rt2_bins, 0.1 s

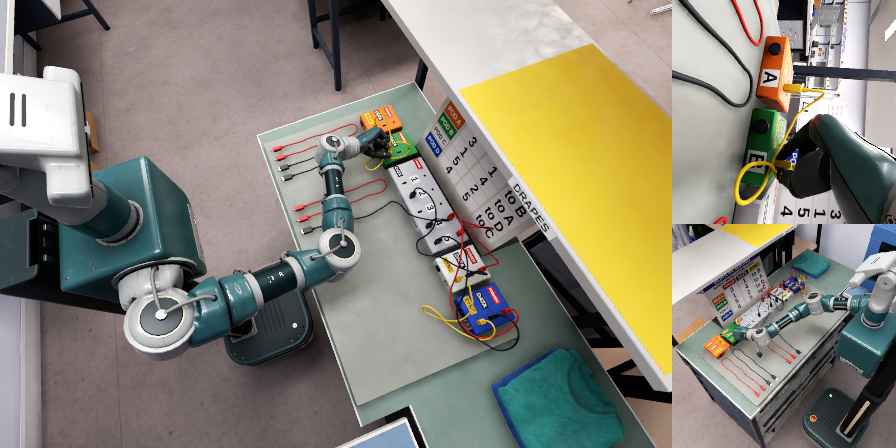R 648 188 883, 67 -44 -60, 61 79 10, 0, tips 9 38 123, 17 58 126, 7 44 64, -10 43 57, -22 42 52. Base. Camera 330 -314 1723, 9 37 -92, 93 -36 -5

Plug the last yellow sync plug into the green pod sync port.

0 128 129 128 128 128 128 244 127 123 128 127 134 129 127 129 130 128 129 129 128 127 129 128 128 128
